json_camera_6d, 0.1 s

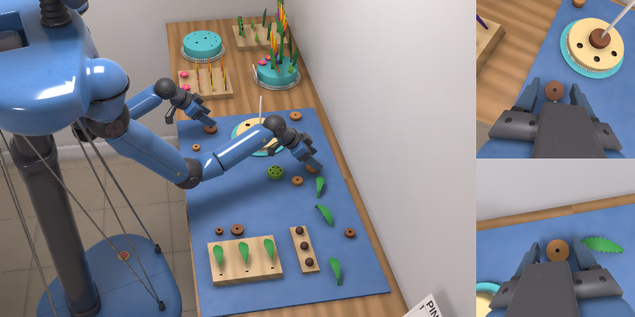R 263 1 1934, 66 47 59, 17 67 -72, 65. L -107 -150 2076, 63 39 67, 34 64 -69, 62. Base. Camera 2193, 0 -73 -68
{"right": {"position": [0.263, 0.001, 1.934], "rotation": [0.733, -0.576, -0.361, 0.170, 0.669, -0.723], "gripper": 0.065}, "left": {"position": [-0.107, -0.150, 2.076], "rotation": [0.699, -0.665, -0.264, 0.344, 0.636, -0.690], "gripper": 0.062}, "base": [0.000, 0.000, 0.000]}

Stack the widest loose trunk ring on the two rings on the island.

{"right": {"position": [0.264, 0.012, 1.944], "rotation": [0.733, -0.576, -0.361, 0.170, 0.669, -0.723], "gripper": 0.065}, "left": {"position": [-0.107, -0.150, 2.076], "rotation": [0.699, -0.665, -0.264, 0.344, 0.636, -0.690], "gripper": 0.062}, "base": [0.000, 0.000, 0.000]}
